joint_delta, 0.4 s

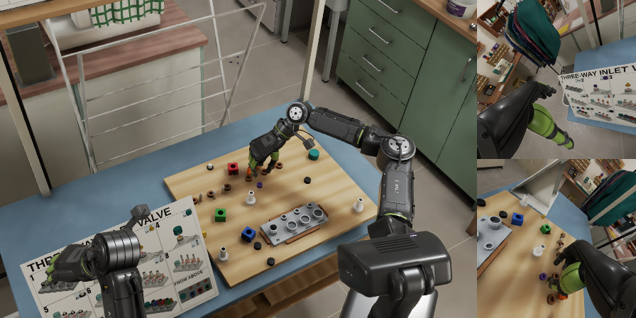R joints 119 81 -121 76 129 -66 -62, 458 -486 91, 3 4 -100, 66 75 5, 16, tips 15 25 124, 16 68 126, 6 43 74, -10 40 66, -21 39 60. L joints 116 29 -74 72 78 -97 41, 567 163 370, 0 0 -100, -100 0 0, 96, tips 15 12 123, 21 -106 124, 4 -106 125, -13 -107 122, -28 -104 102. Torso joints 391. Base. Camera 112 527 1287, 26 -63 -73, -91 -42 3

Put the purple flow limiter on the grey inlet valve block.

R453497495495518533467500t500499500i500500500m500500500r500500500l500500500 B500500500
